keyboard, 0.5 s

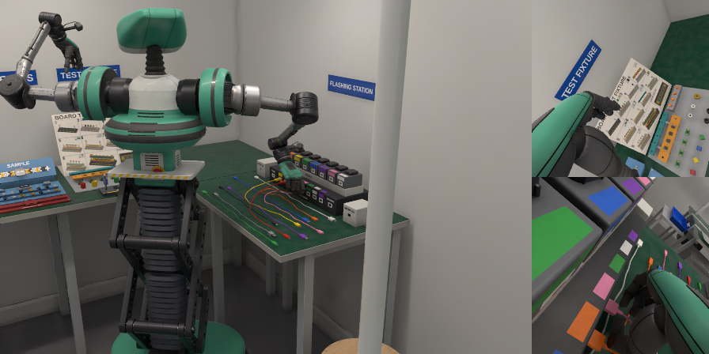R 117 736 1941, 0 100 0, 55 0 -84, 7, tips 17 31 106, 18 63 108, 6 43 74, -10 41 66, -21 39 60. L -784 253 2118, 0 100 0, -12 0 -99, 96, tips 15 12 123, 21 -106 124, 4 -106 125, -13 -107 122, -28 -104 102. Base. Camera 763, 0 32 95, 100 0 0

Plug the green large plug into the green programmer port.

R> x7 thumb 0 5 0 index 1 -9 0
